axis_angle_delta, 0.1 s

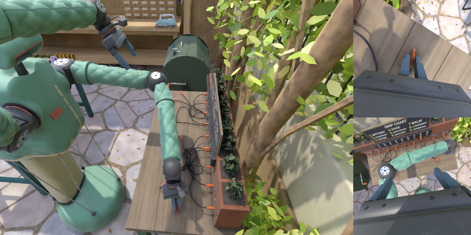R 555 32 1381, 50 0 -87, 1 -100 0, 110. L 777 -335 832, 12 -38 -92, -96 -28 0, 13. Base. Camera 817 -718 1761, -7 73 -68, 100 8 -1

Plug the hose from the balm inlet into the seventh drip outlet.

right position: -0.1 0.0 0.0; rotation: -0.96 -0.27 0.04 0.1
left position: 0.3 3.3 3.8; rotation: 0.03 0.10 0.99 5.5; gripper: 0.0
base: 0.0 0.0 0.0
